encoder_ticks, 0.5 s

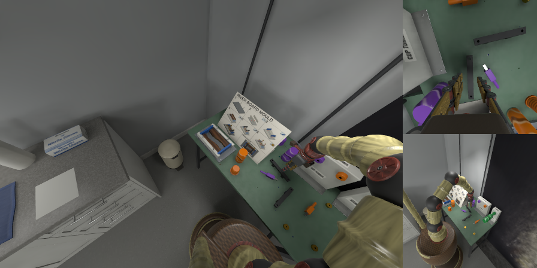R joints -4 14 34 92 1 41 115, 577 44 97, -2 0 -100, -93 37 2, 38. Torso joints 249. Base. Camera 31 239 878, 41 37 -83, 67 -74 0
1998,2210,2430,3095,2055,2512,3362,38,249,0,0,2048

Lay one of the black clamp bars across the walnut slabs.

1996,2220,2437,3093,2047,2494,3370,38,249,0,0,2048
